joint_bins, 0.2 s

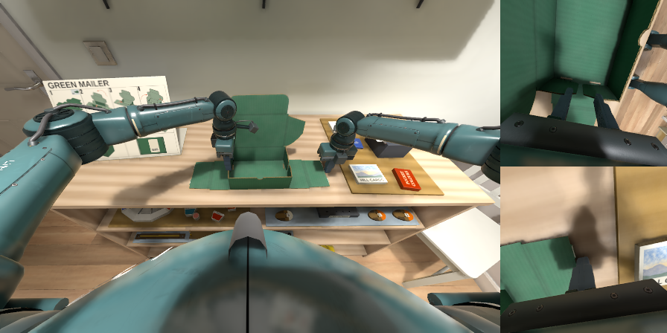R joints 82 46 -104 79 87 -71 33, 516 -306 14, -1 -3 -100, 1 -100 3, 0. L joints 81 20 -92 80 84 -85 -33, 500 68 79, -4 0 -100, -100 5 4, 40. Torso joints 440. Base. Head -1 50. Camera 105 -1 514, 65 -1 -76, -1 -100 0

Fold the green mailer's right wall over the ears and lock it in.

129 130 131 130 132 127 127 0 128 128 128 128 128 128 128 95 128 128 128 128 128 128
